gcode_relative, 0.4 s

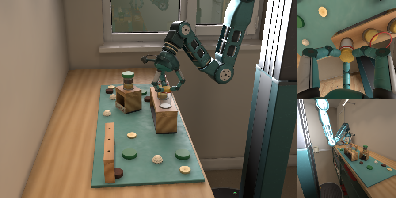R 386 86 184, 0 -1 -100, -80 -60 0, 32, tips 0 -25 135, 21 12 135, -21 12 136. Base. Camera 599 1333 703, -10 -91 -40, -99 11 0

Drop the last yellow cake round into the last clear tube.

G91 G1 X0.2 Y0.5 Z-0.4 A0.0 B0.0 C0.0 S37.5
M100 (thumb) 0.0 -4.7 1.1
M100 (index) 3.6 3.3 1.4
M100 (middle) -3.7 3.4 1.3
